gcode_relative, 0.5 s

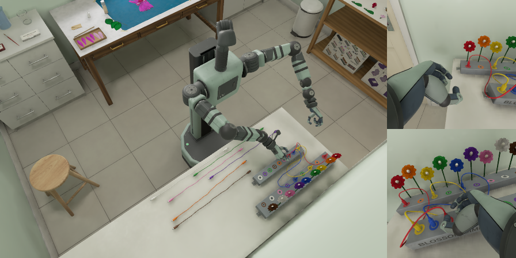R 595 129 68, 40 77 -49, 87 -49 -7, 11, tips 14 23 91, 14 56 91, 5 37 61, -9 35 53. L 548 369 104, 38 -66 -65, -89 -46 -5, 12, tips 14 -22 91, 14 -57 91, 5 -36 62, -9 -34 55. Base. Camera 859 -705 1570, -43 27 -86, 57 82 -3

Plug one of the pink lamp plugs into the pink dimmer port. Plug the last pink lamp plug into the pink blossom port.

T1 G91 G1 X-31.6 Y-39.7 Z63.1 A-3.1 B0.6 C0.7 S12.3
T1 M100 (ring) 0.0 -0.6 1.2
T2 G91 G1 X5.1 Y-46.4 Z6.5 A13.9 B3.5 C-3.8 S12.9
